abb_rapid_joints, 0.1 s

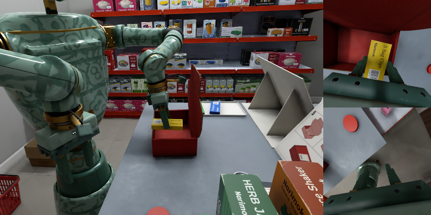R joints 120 45 -127 106 -100 80 -152, 468 -246 996, 0 0 -100, 4 -100 0, 46. L joints 97 25 -102 103 107 -99 141, 478 98 965, 18 10 -98, 50 -86 1, 54. Torso joints 349. Base. Camera 826 -420 1301, -53 74 -41, 82 57 -3
T_ROB_R: MoveAbsJ [120.4,44.6,-126.9,105.7,-100.4,79.6,-151.8], vmax, fine, tool0;
T_ROB_R: g_MoveTo 46.3;
T_ROB_L: MoveAbsJ [96.8,25.3,-101.6,103.4,106.6,-99.0,140.7], vmax, fine, tool0;
T_ROB_L: g_MoveTo 54.1;
Set_torso [349.3];
Set_base [0.0,0.0,0.0];

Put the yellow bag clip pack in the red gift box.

T_ROB_R: MoveAbsJ [120.3,44.4,-126.9,105.6,-100.4,79.6,-151.8], vmax, fine, tool0;
T_ROB_L: MoveAbsJ [95.6,25.7,-101.7,100.7,105.5,-98.1,140.0], vmax, fine, tool0;
T_ROB_L: g_MoveTo 48.6;
